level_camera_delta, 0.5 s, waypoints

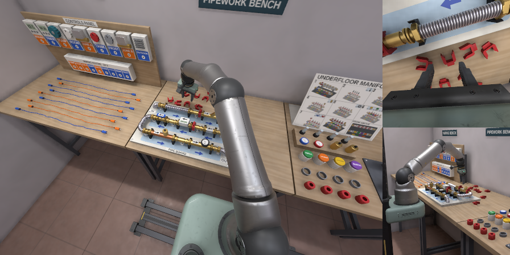R -23 615 685, -4 99 16, -89 -11 43, 52. Base. Camera 708, 0 81 59, 100 0 0

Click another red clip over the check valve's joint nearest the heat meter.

R494517523510476483500
